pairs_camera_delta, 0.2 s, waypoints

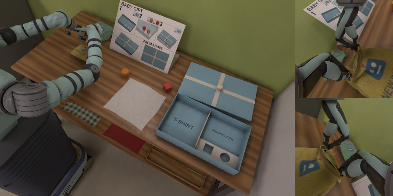R -321 -340 1329, -15 55 82, 0 -83 56, 0, tips 11 36 105, 16 40 105, 3 43 105. L -399 -371 1344, -3 60 80, -83 43 -36, 0, tips 10 -32 105, 14 -42 105, 3 -41 105. Base. Camera 994, 7 -55 -83

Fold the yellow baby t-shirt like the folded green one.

R: position x=+1 y=+0 z=+2 rotation rx=+0.6 ry=-0.6 rz=-0.1 grip=+1 thumb thumb_x=+4 thumb_y=+21 thumb_z=-9 index index_x=+0 index_y=-10 index_z=-5 middle middle_x=+1 middle_y=-7 middle_z=-4 | L: position x=+1 y=+0 z=+3 grip=+1 thumb thumb_x=+4 thumb_y=-19 thumb_z=-7 index index_x=+2 index_y=+11 index_z=-4 middle middle_x=+1 middle_y=+3 middle_z=-2 | base forward=+0 left=+0 turn_left=+0.0
